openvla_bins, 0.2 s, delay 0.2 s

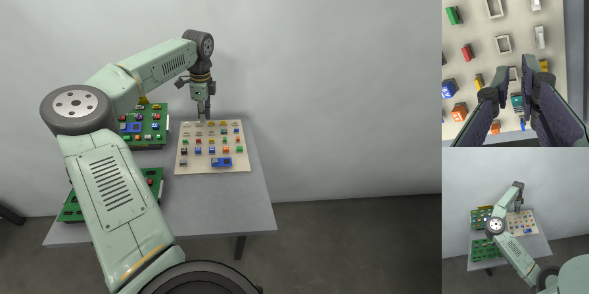R -63 -110 725, 0 70 71, 15 -70 69, 13. Base. Camera 528, 0 -69 -72

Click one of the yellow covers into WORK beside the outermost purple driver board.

131 128 136 127 123 122 28 128 128 128
